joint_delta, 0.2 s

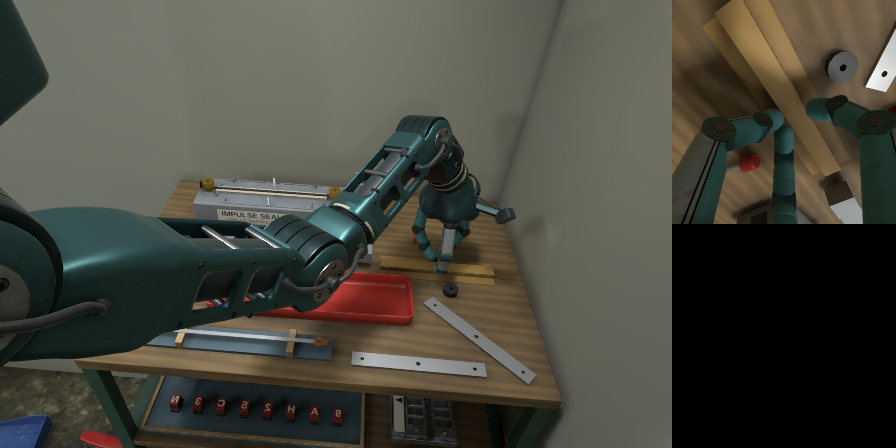R joints 39 48 61 -19 -75 -157, 510 -404 24, -7 0 -100, -43 90 3, 17, tips 0 -10 152, 27 15 152, -8 5 152. Torso joints 590. Base. Camera -88 -204 574, 78 -3 -63, 0 -100 4

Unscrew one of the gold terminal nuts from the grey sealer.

R500498497500506502501t500500500i500500500m500500500 T525 B500500500
